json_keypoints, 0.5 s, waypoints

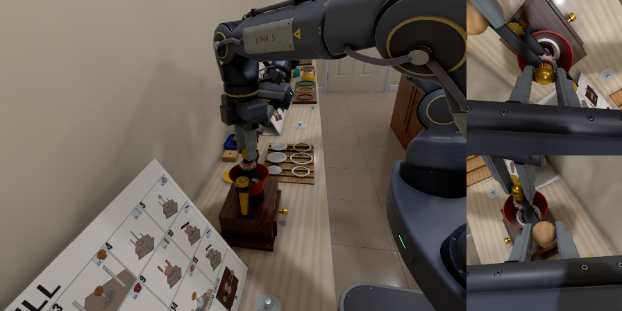R 518 -54 1019, 31 70 -64, 92 -40 0, 29. L 518 40 1005, 0 0 -100, -67 74 0, 30. Base. Camera 394 531 1285, 26 -83 -50, -96 -25 -9
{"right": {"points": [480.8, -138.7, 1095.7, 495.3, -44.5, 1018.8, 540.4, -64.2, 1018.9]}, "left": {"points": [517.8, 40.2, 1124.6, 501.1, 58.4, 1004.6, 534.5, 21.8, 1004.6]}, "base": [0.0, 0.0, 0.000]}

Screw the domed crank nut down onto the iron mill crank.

{"right": {"points": [479.2, -143.0, 1099.4, 482.9, -44.1, 1022.5, 549.1, -72.9, 1022.6]}, "left": {"points": [517.8, 39.4, 1130.3, 496.0, 63.0, 1010.3, 539.3, 16.0, 1010.2]}, "base": [-0.1, 0.0, 0.000]}
